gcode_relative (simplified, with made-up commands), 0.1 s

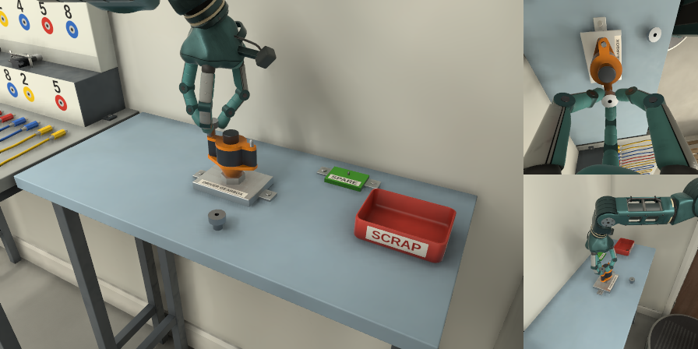R 472 272 112, -12 5 -99, -91 39 13, 19, tips 0 -19 152, 14 8 151, -15 9 152. Base. Camera 54 -204 393, 64 56 -52, 66 -76 -1

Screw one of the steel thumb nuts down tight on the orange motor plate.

G91 G1 X0.0 Y0.0 Z0.0 A0.2 B-0.3 C-12.9 S4.1
